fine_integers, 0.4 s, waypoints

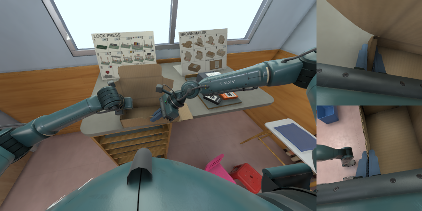R 401 -22 49, 0 68 -73, 100 1 1, 3. L 502 120 28, 55 1 -83, 1 -100 0, 9. Base. Head -7 46. Camera 107 -10 435, 69 -8 -72, -12 -99 0
40066,-2233,4907,-17764,-17943,-7029,260,50162,11966,2823,-30021,-162,-9076,946,0,0,0,-1214,8011

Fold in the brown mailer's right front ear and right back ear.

40105,-2646,4688,-17731,-18060,-6916,2212,50263,11869,1970,-30159,-65,-8958,0,-6,6,0,-1211,8008
